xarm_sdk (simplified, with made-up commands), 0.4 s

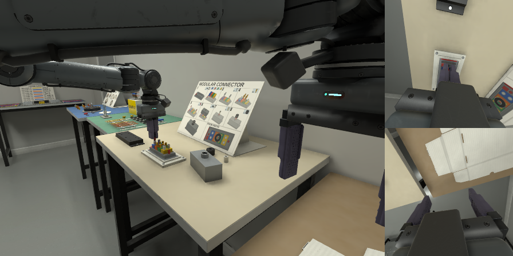R 268 -369 155, 0 0 -100, -14 -99 0, 94. L 336 228 71, 1 0 -100, 100 -1 1, 6. Base. Camera 17 -430 280, 59 76 -25, 79 -62 -2
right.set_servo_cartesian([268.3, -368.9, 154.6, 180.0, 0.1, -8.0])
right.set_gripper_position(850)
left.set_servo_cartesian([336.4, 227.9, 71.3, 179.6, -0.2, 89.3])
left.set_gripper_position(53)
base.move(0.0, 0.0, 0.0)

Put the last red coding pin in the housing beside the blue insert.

left.set_servo_cartesian([337.4, 229.0, 68.3, 179.8, 0.0, 89.6])
left.set_gripper_position(4)
